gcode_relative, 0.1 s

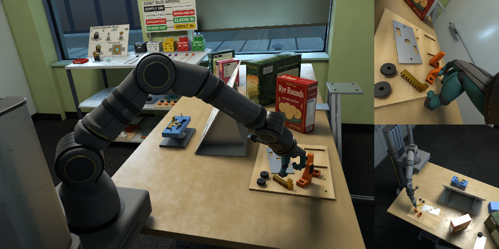R 351 -478 63, -1 0 -100, 72 -70 -1, 28, tips 13 11 91, 13 68 92, 5 36 62. Base. Camera -435 -441 586, 86 30 -41, 29 -95 -9

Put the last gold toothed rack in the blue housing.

G91 G1 X-0.2 Y0.1 Z-0.8 A-0.1 B-0.4 C0.0 S15.7
M100 (thumb) -0.1 1.7 0.3
M100 (index) 0.0 -2.6 0.1
